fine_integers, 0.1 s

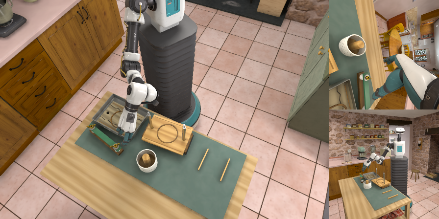R 486 -541 221, -27 -42 -87, 88 -47 -5, 96, tips 15 -12 123, 24 106 124, 6 106 125, -10 40 66, -21 39 60. Base. Camera 1008 -579 1167, -47 23 -85, 52 86 -5
48623,-54106,22107,24227,14737,-6775,9600,1544,-1220,12304,2355,10575,12427,618,10627,12500,-982,4028,6568,-2103,3885,5973,0,0,0

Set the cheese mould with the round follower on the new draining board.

53881,-56100,23437,27332,11474,-3884,9600,1550,-1222,12310,2324,10588,12443,610,10589,12562,-987,4037,6548,-2122,3926,5952,-7,-2,0
